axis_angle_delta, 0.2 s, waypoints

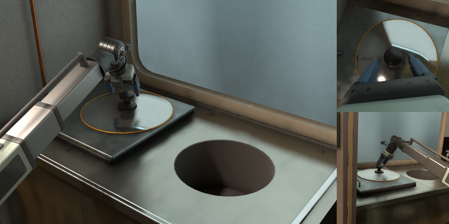R 517 737 90, 15 48 -86, 96 -29 0, 81. Camera 521 -681 730, 9 88 -46, 99 -11 -1

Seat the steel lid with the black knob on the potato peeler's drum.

position: 0.4 1.1 -2.2; gripper: 4.1
